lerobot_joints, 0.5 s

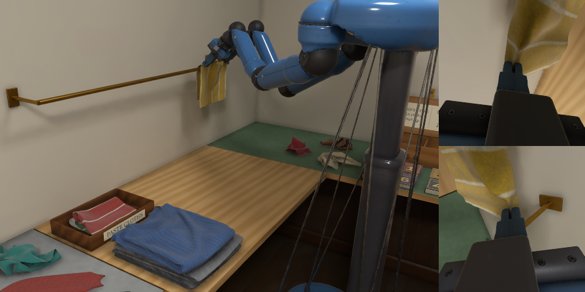R joints 14 50 96 9 -101 -97, 735 -337 493, 70 -1 -71, 71 -2 70, 3. L joints -37 64 62 -25 -88 -62, 735 -158 494, 71 -1 -70, -70 1 -71, 3. Torso joints 751. Base. Camera -332 1453 769, 49 -80 -33, -85 -53 2
{"right_j1.pos": 13.6, "right_j2.pos": 50.1, "right_j3.pos": 95.6, "right_j4.pos": 9.4, "right_j5.pos": -101.5, "right_j6.pos": -96.9, "right_grip.pos": 3, "left_j1.pos": -36.9, "left_j2.pos": 64.4, "left_j3.pos": 62.1, "left_j4.pos": -25.0, "left_j5.pos": -87.5, "left_j6.pos": -61.7, "left_grip.pos": 3, "t1.pos": 751.2, "forward.pos": 0.0, "left.pos": 0.0, "turn_left.pos": 0.0}

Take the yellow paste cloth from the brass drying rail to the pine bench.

{"right_j1.pos": 14.5, "right_j2.pos": 50.9, "right_j3.pos": 102.6, "right_j4.pos": 11.0, "right_j5.pos": -103.4, "right_j6.pos": -96.5, "right_grip.pos": 0, "left_j1.pos": -38.5, "left_j2.pos": 63.7, "left_j3.pos": 70.4, "left_j4.pos": -28.5, "left_j5.pos": -89.9, "left_j6.pos": -63.8, "left_grip.pos": 0, "t1.pos": 751.3, "forward.pos": 0.0, "left.pos": 0.0, "turn_left.pos": 0.0}
